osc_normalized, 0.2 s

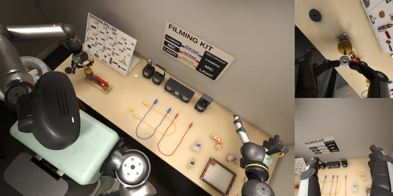R 400 -535 600, 92 9 -39, 2 -98 -20, 126, tips 0 -75 145, 23 74 147, 0 74 147, -23 74 147. L 440 388 189, 0 0 -100, 75 -66 0, 19, tips 0 21 129, 23 -77 145, 0 -16 131, -23 -78 145. Base. Camera 64 -264 1217, 36 17 -92, 52 -86 4

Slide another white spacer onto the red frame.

[0.000, 0.000, 0.000, 0.000, 0.000, 0.000, -1.00, 0.000, 0.000, 0.000, 0.000, 0.000, 0.000, 0.000, 0.000, 0.000, 0.000, 0.000, 0.000, 0.008, 0.005, -0.006, 0.000, 0.000, 0.000, 0.93, 0.000, 0.000, 0.000, 0.000, 0.000, 0.000, 0.000, 0.000, 0.000, 0.000, 0.000, 0.000, 0.000, 0.000, 0.000]
